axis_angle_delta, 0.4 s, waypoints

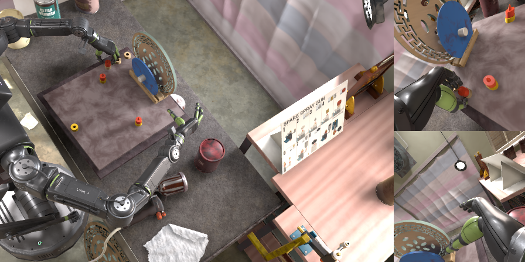R 663 -250 1073, 39 89 -24, 92 -38 9, 96, tips 15 -12 123, 21 106 124, 4 106 125, -13 107 122, -28 104 102. L 576 198 921, 0 0 -100, -80 60 0, 35, tips 15 -22 125, 21 -72 126, 4 -72 125, -12 -72 122, -28 -74 110. Base. Camera 39 -782 2452, 39 27 -88, 79 -59 17

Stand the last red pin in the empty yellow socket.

right position: 0.0 0.0 0.0
left position: 0.0 0.0 -1.3; rotation: 0.28 -0.94 0.18 0.1; gripper: 1.5; thumb: 0.1 -1.4 -0.3; index: 0.0 1.1 -0.2; middle: 0.1 0.7 -0.1; ring: 0.0 0.8 0.0; little: 0.1 0.8 0.0
base: 0.0 0.0 0.0
